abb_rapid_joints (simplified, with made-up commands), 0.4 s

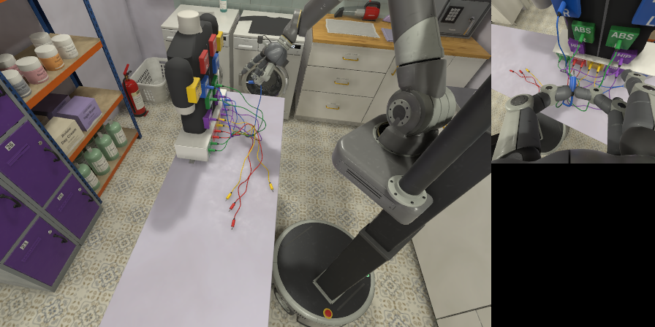R joints 19 38 13 101 30 60 -28, 646 89 305, 12 65 -75, 88 -42 -22, 3, tips 0 -15 159, 30 94 176, 0 11 161, -30 94 176. Torso joints 960. Base. Camera -99 689 887, 51 -39 -76, -58 -81 3
MoveAbsJ [19.5,38.3,13.0,100.5,29.6,59.6,-27.7], v10, fine, tool0;
g_MoveTo 3.4;
Set_thumb [0.0,-15.2,159.1];
Set_index [30.3,94.3,176.4];
Set_middle [0.0,11.5,161.4];
Set_ring [-30.3,94.3,176.4];
Set_torso [960.0];
Set_base [0.0,0.0,0.0];

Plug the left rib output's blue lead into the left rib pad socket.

MoveAbsJ [11.6,45.9,7.7,81.8,28.1,61.3,-9.5], v300, fine, tool0;
g_MoveTo 0.0;
Set_thumb [0.0,4.7,144.9];
Set_index [30.3,94.2,176.4];
Set_middle [0.0,-19.4,138.1];
Set_ring [-30.3,94.4,176.3];
